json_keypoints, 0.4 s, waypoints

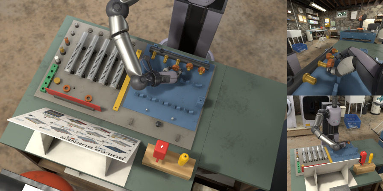R 386 0 60, -79 11 -61, 1 98 17, 14, tips 13 21 105, 12 57 105, 6 38 53, -9 36 47. Base. Camera 1071 61 1344, -37 -11 -92, -33 94 3
{"arm": {"points": [480.7, -13.1, 132.7, 386.2, -16.5, 56.8, 386.4, 17.2, 62.8], "thumb": [12.7, 20.5, 104.8], "index": [12.2, 57.1, 105.3], "middle": [5.5, 37.6, 53.0], "ring": [-8.7, 35.9, 47.5]}, "base": [0.0, 0.0, 0.000]}

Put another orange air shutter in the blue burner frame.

{"arm": {"points": [480.3, -12.6, 126.9, 386.0, -9.6, 52.1, 386.1, 10.5, 55.5], "thumb": [13.2, 35.7, 101.2], "index": [14.6, 41.9, 100.6], "middle": [5.5, 37.6, 52.9], "ring": [-8.7, 35.9, 47.4]}}
